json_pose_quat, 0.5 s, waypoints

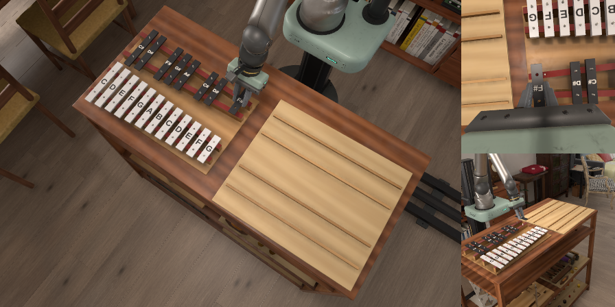R 478 -24 951, 34 1 -94, 3 -100 0, 22. Base. Camera 904 278 1942, -26 -21 -94, -59 81 -2
{"arm": {"position": [0.478, -0.024, 0.951], "rotation": [0.002, -0.985, -0.015, -0.175], "gripper": 0.022}, "base": [0.000, 0.000, 0.000]}

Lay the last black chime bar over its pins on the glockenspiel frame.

{"arm": {"position": [0.480, -0.043, 0.936], "rotation": [0.000, -0.985, -0.015, -0.175], "gripper": 0.013}}
